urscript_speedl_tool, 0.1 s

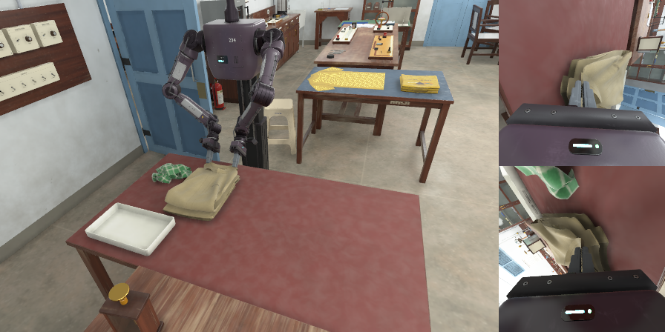R -287 869 1389, -15 58 -80, 43 77 47, 2. L -139 871 1337, -23 60 -77, -33 -79 -51, 3. Base. Camera 932, -4 55 83, 100 7 0

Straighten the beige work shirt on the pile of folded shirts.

speedl(in_tool([0.009, 0.021, 0.015, 0.00, 0.00, 0.00]), a=5) # right
rq_move(252) # right
speedl(in_tool([0.001, -0.006, 0.018, 0.00, 0.00, 0.00]), a=5) # left
rq_move(255) # left
set_base([0.000, 0.000, 0.00])
